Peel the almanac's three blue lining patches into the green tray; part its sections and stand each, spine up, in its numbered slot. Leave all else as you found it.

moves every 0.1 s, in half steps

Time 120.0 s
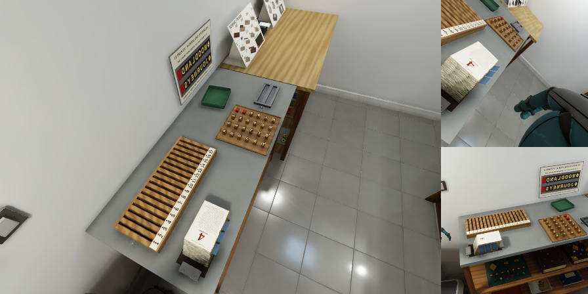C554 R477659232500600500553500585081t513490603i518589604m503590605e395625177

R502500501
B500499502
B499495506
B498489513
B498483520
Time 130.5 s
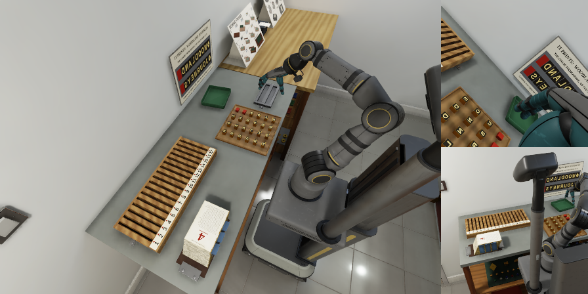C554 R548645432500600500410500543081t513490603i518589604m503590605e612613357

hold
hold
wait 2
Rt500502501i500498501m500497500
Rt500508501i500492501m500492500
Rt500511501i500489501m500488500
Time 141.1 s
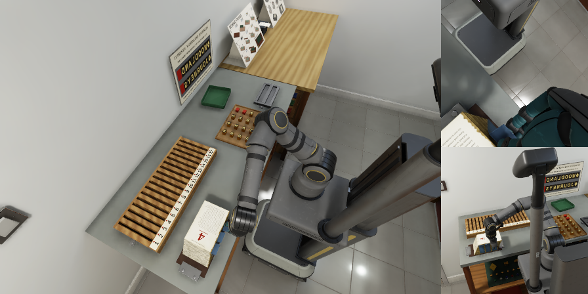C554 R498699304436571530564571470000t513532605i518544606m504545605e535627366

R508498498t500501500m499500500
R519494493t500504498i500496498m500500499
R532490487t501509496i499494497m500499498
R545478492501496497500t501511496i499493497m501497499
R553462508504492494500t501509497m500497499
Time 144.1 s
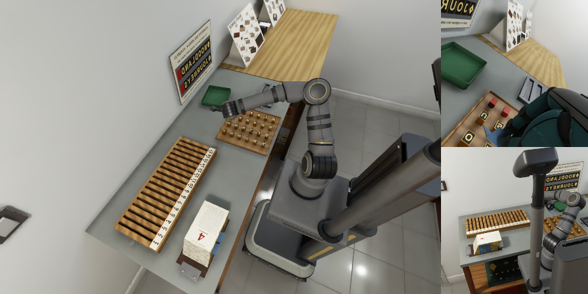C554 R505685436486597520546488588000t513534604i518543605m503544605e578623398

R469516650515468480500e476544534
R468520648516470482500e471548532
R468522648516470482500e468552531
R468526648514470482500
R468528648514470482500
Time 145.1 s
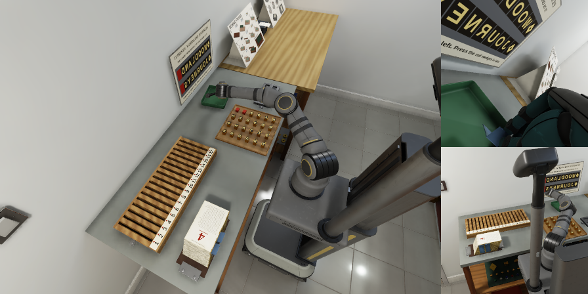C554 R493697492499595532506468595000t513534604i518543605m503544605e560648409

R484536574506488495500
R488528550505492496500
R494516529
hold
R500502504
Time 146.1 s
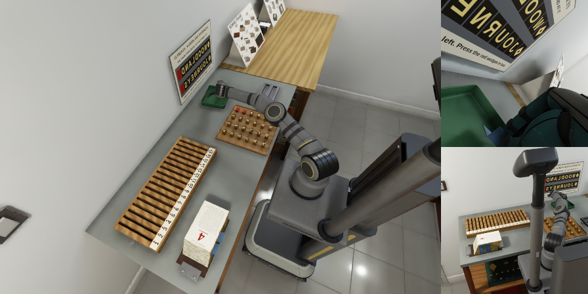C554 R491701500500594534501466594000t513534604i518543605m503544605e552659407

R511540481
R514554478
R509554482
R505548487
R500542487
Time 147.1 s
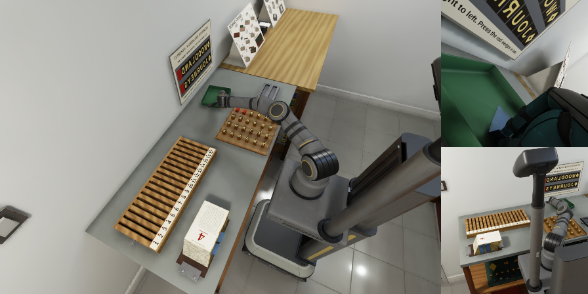C554 R493715495500594534501466594000t513532604i518544605m503545605e556660410

Rt500499500i500503500m500502500
Rt500498500i500503500m500503500
Rt500494500i500507500m500506500
Rt500492500i500510500m500509500
hold
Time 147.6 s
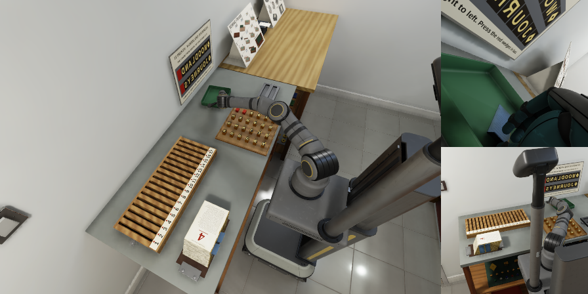C554 R493715495500594534501466594014t513526604i518552605m503552605e556660410

hold
hold
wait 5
R501498497
hold
R501498497
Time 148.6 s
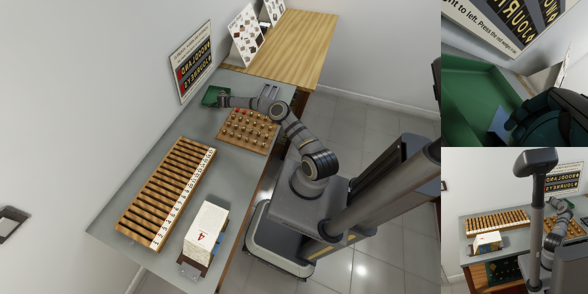C554 R493715495500594534501466594019t513524604i518556605m503555605e556659410

hold
hold
R500486491
R500472480e518480505
R501452464497506504500e528462502
R503440445495512509500e529448502
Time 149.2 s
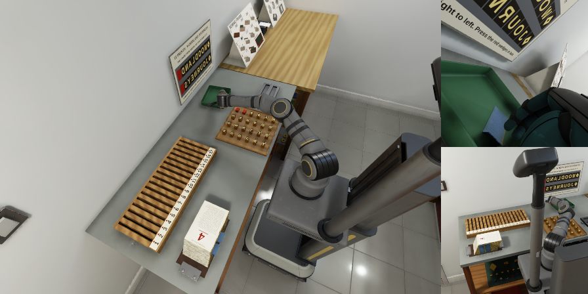C554 R493711492500594534503466594019t513524604i518556605m503555605e558657410

R503434419492522515500
R502434393489530519500
R505442376485534520500
R506450364484538523500
R507458361483538524500
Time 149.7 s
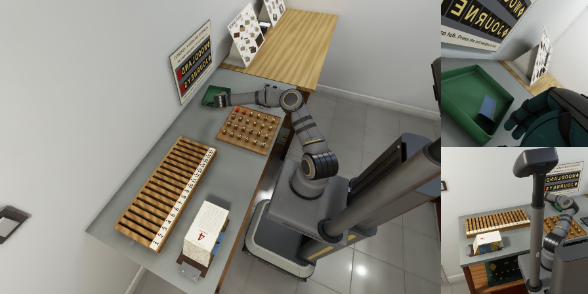C554 R493699470493596527526476593019t513524604i518556605m503555605e564643408

R508462359483540524500e516454483
R507468357483540524500e515462484
R507470355483540524500e510468484
R507474355483540524500e506470484
R507476355483540524500e504474485
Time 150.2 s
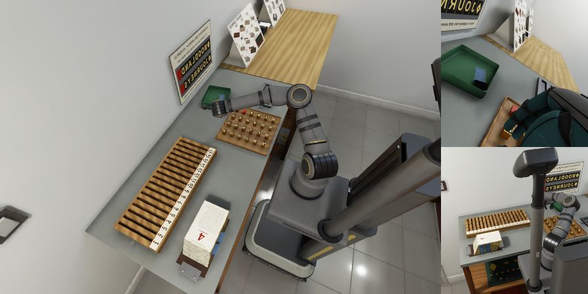C554 R494693441482596520553492584019t513524604i518556605m503555605e567635405

R507480355483540524500
R507482355483540524500
R507482355483540524500e493472477
R507484355483540524500e493464470
R506486353483540524500
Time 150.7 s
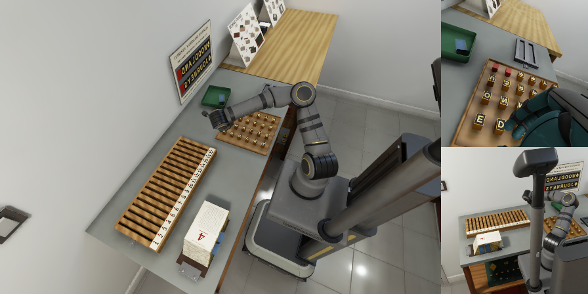C554 R495689412471594516573511567019t513524604i518556605m503555605e567629401

R506488353483538524500
R506490353483538524500
R506490353483538524500
R508490353483540524500
R507490351483538524500e475488476
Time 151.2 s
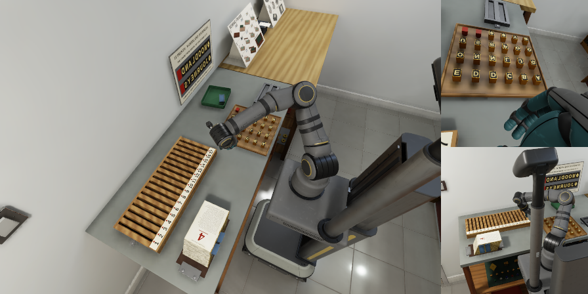C554 R496687383459590516585531544019t513524604i518556605m503555605e564624395

R507492351483538524500e473490475
R505494352483538524500
R505496352483538524500
R505496352483538524500e464486462
R505496352483536524500e457492461
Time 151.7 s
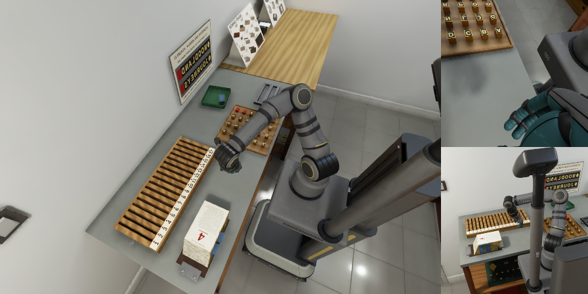C554 R497685354449584519586548518019t513524604i518556605m503555605e558621389

R505498352483536524500e456492454
R505500352483534524500e456490445
R507500351484534523500e458486434
R507500351484534523500
R507502351483534521500
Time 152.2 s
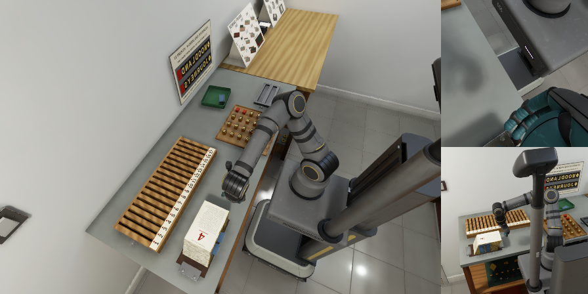C554 R498685325441577524578562493019t513524604i518556605m503555605e549619377

R505504352483532521500
R504506354484530518500
R503508366486526518500
R503508381489520514500
R504508410492514511500
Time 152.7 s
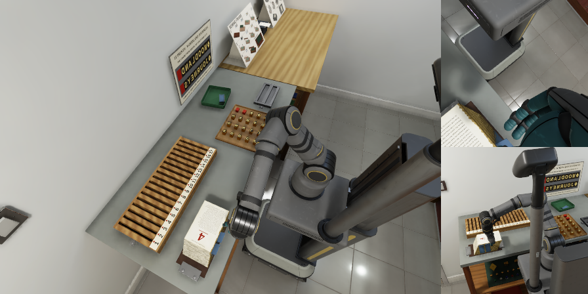C554 R499687298437572530567569473019t513524604i518556605m503555605e542618360

R502506435494510507500
R501504464
hold
R500500496
R500498500498500501500
hold
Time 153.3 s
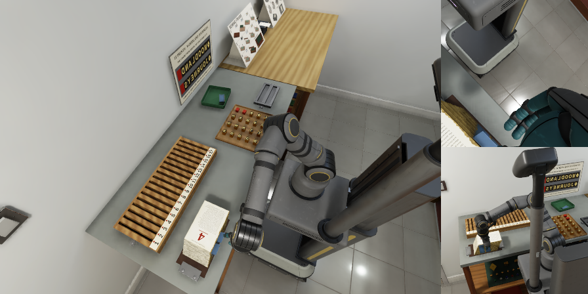C554 R499687291436571530564570470019t513524604i518556605m503555605e539619353

hold
R496518506
R491538509
R482552513
R474554515
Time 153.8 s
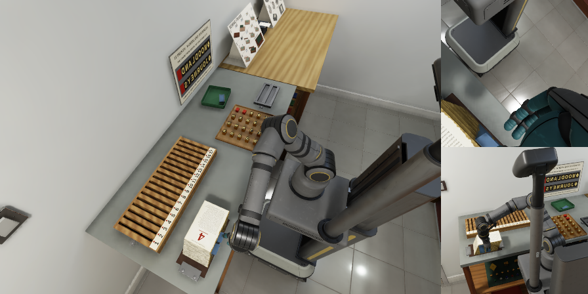C554 R497693292436571530564571470019t513524604i518556605m503555605e538620353

R474542515
R477530513t500502500i500497500m500498500
R485518510t500504500i500495500m500496500
R490510507t500504500i500495500m500496500
Rt500504500i500495500m500496500
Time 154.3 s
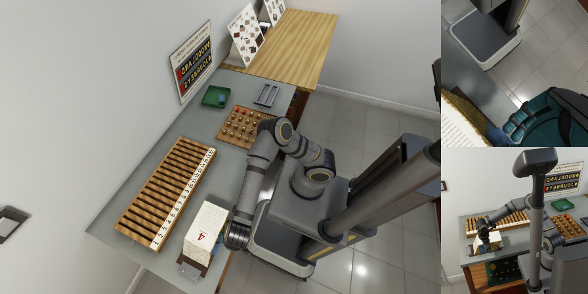C554 R493698294436571530564570470012t513527604i518551605m503552605e536623353

Rt500504500i500495500m500496500
Ri500495500m500496500
Rt500504500i500494500m500496500
Rt500504500i500494500m500495500
Rt500504500m500495500
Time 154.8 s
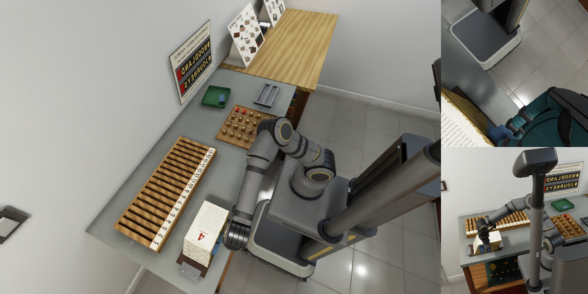C554 R493699294436571530564570470000t513532604i518544606m503545605e535623353

Rt500504500m500495500
Rt500502499i499497499m501500500
R500498504t500506498i499494498m500500499
Rt501510496i499492497m500499498
Rt501510496
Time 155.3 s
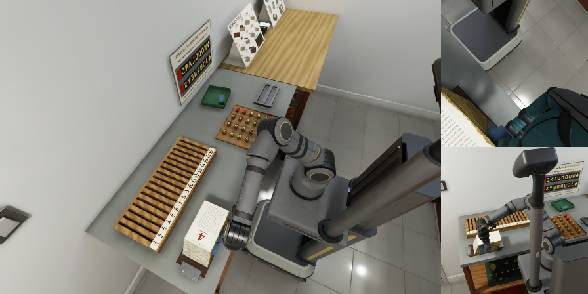C554 R493699294436571530564570470000t513533604i518542606m503544604e535623354

Rt501511496i499492497m500497499
R502498504
Ri499492497
hold
R503500501
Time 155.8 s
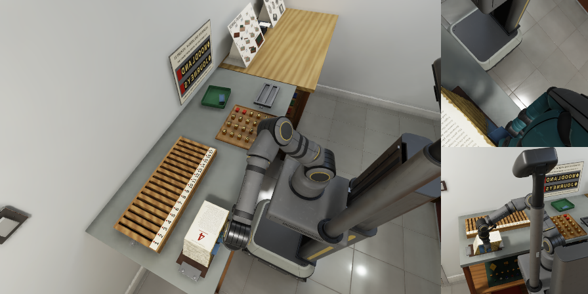C554 R493698295436571530564570470000t512533604i517542605m503544605e536623354

R508498498
R519496493e503498501
R532490487e506494499
R543478493502496499500
R552464511505490496500
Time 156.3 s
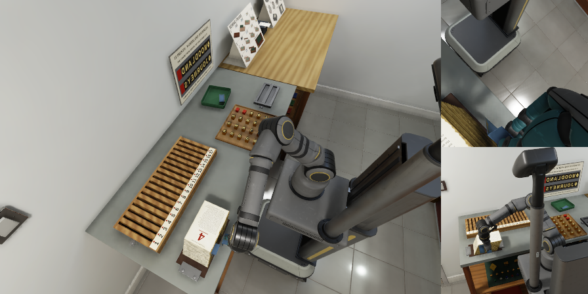C554 R498697293436571530564571470000t512533604i517542605m503544605e536622354

R557452541508480489500
R563446576514470482500
R563448605517460476500e552474582
R557454626520454473500e551486593
R545464638522450472500e545500600
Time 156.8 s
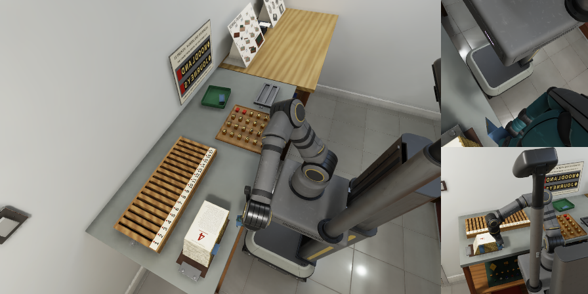C554 R510687309439576522577563494000t512533604i517542605m503544605e546617365

R534470646524450471500e545510600
R525476650524450471500e543520599
R517482652524450471500e545528596
R510486652523452474500e548534592
R504488653523454474500e553534583
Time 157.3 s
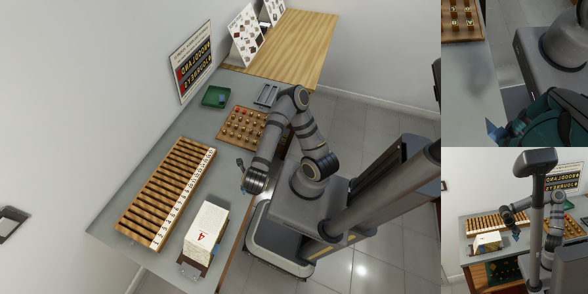C554 R515683338448584515583546530000t512533604i517542605m503544605e555620385

R500490653521456474500e570516564
R495492653521456474500e586492537
R490494651521456474500e595476514
R488496652522456476500e589474502
R483498652520458477500e577482499
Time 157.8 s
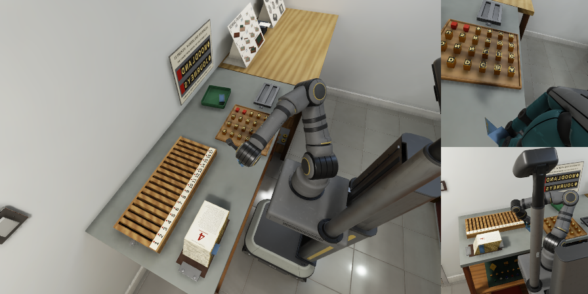C554 R513682367458590513575527560000t512533604i517542605m503544605e571620394

R482500653520460477500e562496508
R477500653518460478500
R476502651518460478500
R474502650518460478500
R474504650519462480500
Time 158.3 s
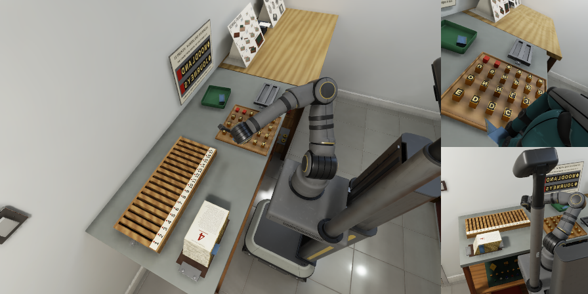C554 R509683397469594514559508581000t512533604i517542605m503544605e581621397

R472504651519462480500
R470506651517462481500
R469508650517462481500
R469510650517464481500
R468512648517464481500
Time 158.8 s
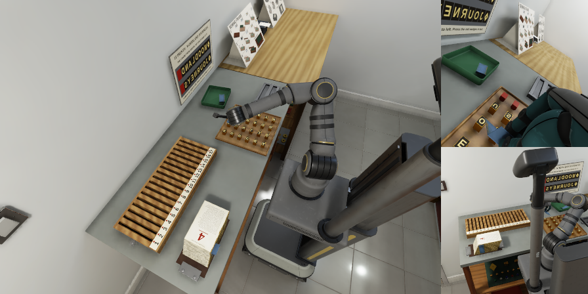C554 R504684426478596517537492593000t512533604i517542605m503544605e583624400

R467512649518464482500e490530525
R467514649518464482500e487536528
R467516649518466482500e481542531
R466520647516466483500e476544529
R466522647516468483500e470550530
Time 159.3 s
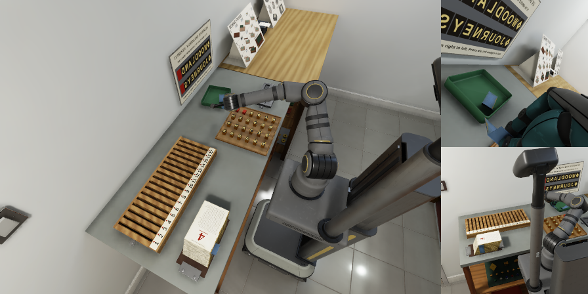C554 R497687455485596523512479597000t512533604i517542605m503544605e580631405

R465526645516468483500
R465530645516468483500
R464534643515470484500
R464538643515470484500
R466542633514474487500
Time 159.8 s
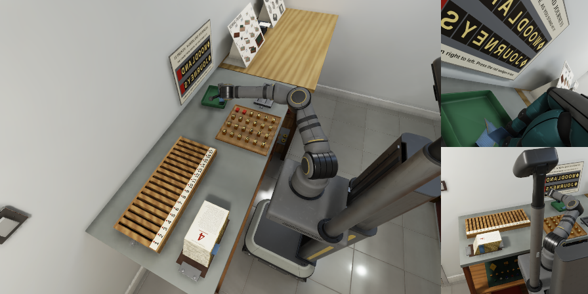C554 R490693483490595529489470595000t512533604i517542605m503544605e571643410

R471544620513478490500i500494497m501496498
R477542597509484491500
R482538573508488494500
R488530550
Ri499496499
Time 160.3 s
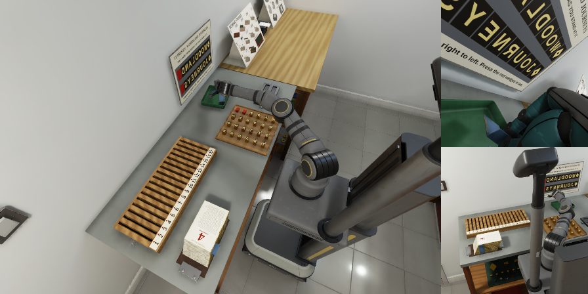C554 R486701500492594533479466592000t512532604i518540605m504543605e559657410

R497508512
hold
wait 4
R499500498
hold
hold
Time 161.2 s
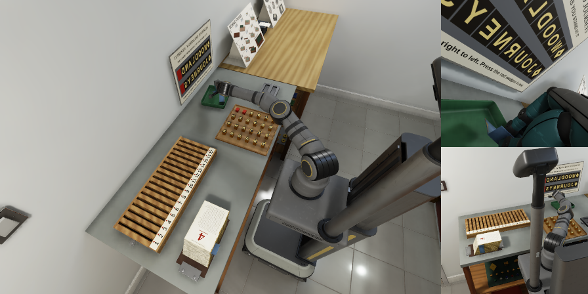C554 R486701501492594534478465591000t512533604i518542605m504543605e557659410

hold
R500520496
R499542494t502511496i499493497
R501556493
R503554492
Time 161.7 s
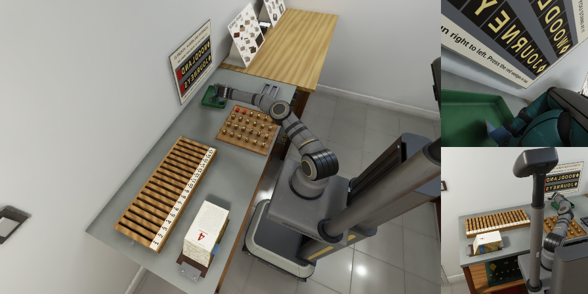C554 R486707500492594534478465591000t513533604i517542605m504543605e557660410

R502548490
R504542489
R502532490
R503522492t502508497i500495498m500497498
R502512495t501503499i500498499m500499499
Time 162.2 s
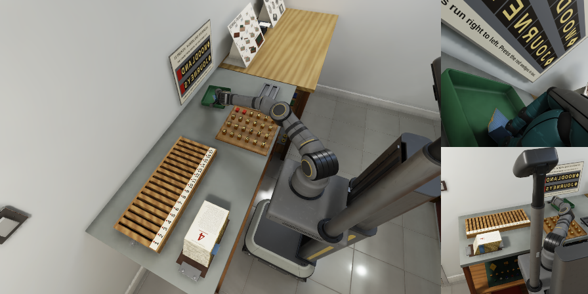C554 R486715498492594534478465591000t513533604i518542605m504543604e558662411

Rt500499500i500501500m500501500
Rt500499500m500502500
Rt500498500i500502500m500502500
Rt500498500i500502500m500503500
Rt500494500i500507500m500506501
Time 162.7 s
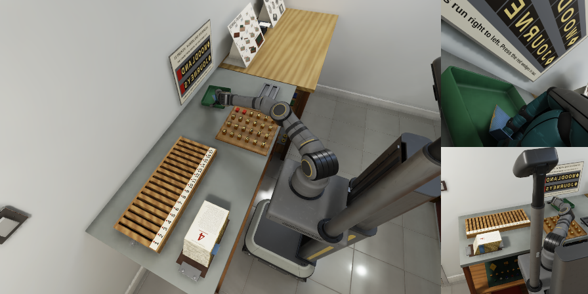C554 R487715498492594534478465591003t513530604i518545605m504546604e559662411

Rt500492500i500511500m500509501
Rt500494500m500508500
Rt500496500m500505500
hold
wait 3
R503486492e512492506
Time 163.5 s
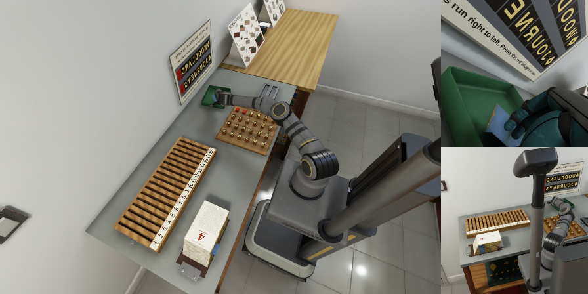C554 R487715498492594534478465591020t513523604i518555605m504555605e559662411

R503472483e525480506
R505452464497506504500
R505440445494514507500
R504436416488524512500
R504436392485530516500
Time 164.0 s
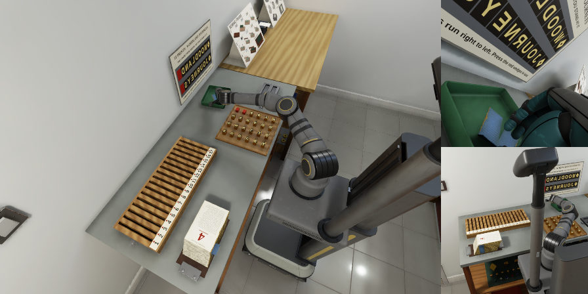C554 R487707490491594532485467593020t513523604i518555605m504555605e564655412

R506444373483536519500
R506452364481540520500
R506458360481542520500e516448483
R508464359481542520500e513458485
R507468357482542522500
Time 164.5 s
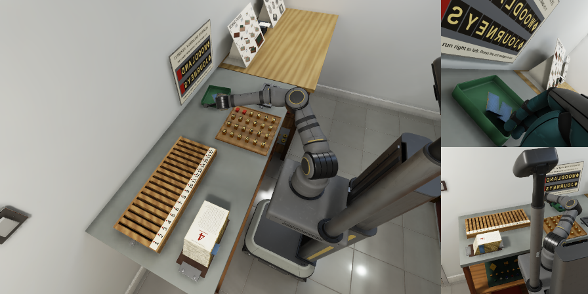C554 R488697464484596524514478597020t513523604i518555605m504555605e569642409

R507472357480542523500
R507474355480542523500
R507478355479542521500e491478486
R507480355479542521500e488484488
R507482355479542521500e483488488
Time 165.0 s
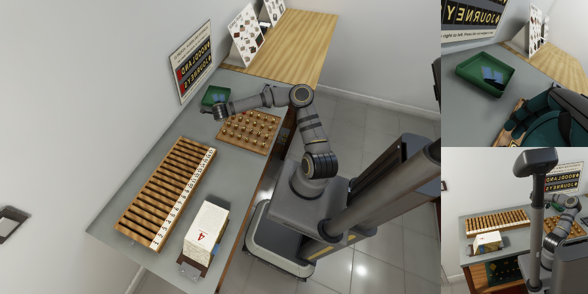C554 R489692435475595517543495590020t513523604i518555605m504555605e569636406

R507482355479542521500
R506484353482542522500e476470474
R508484353482542522500e474466468
R508486353482542522500e473454457
R508488353479540521500e472462460
